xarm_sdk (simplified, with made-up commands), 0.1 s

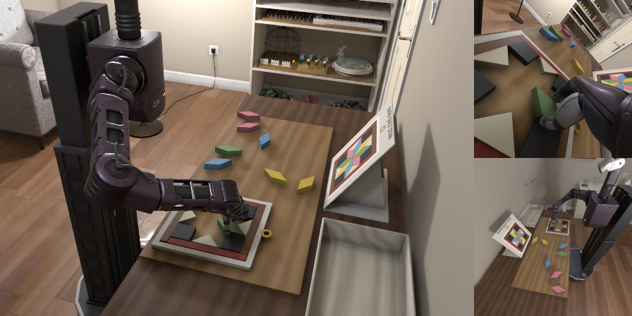R 386 -208 46, 1 0 -100, 7 100 0, 22, tips 13 15 105, 12 63 106, 5 36 58, -8 34 52, -18 34 46. Base. Camera 554 -1068 824, -15 83 -54, 98 20 3
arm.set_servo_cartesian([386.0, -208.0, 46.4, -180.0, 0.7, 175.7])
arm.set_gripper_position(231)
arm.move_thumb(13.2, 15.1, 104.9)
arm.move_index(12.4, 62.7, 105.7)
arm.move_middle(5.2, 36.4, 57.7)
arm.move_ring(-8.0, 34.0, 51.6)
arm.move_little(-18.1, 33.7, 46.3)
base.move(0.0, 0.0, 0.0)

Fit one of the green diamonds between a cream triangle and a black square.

arm.set_servo_cartesian([386.5, -207.5, 45.1, -180.4, 1.1, 176.2])
arm.set_gripper_position(199)
arm.move_thumb(13.2, 16.1, 104.9)
arm.move_index(12.4, 61.7, 105.7)
arm.move_middle(5.2, 36.5, 58.0)
arm.move_ring(-8.1, 34.1, 52.3)
arm.move_little(-17.5, 33.3, 46.8)
base.move(0.0, -0.2, 0.0)
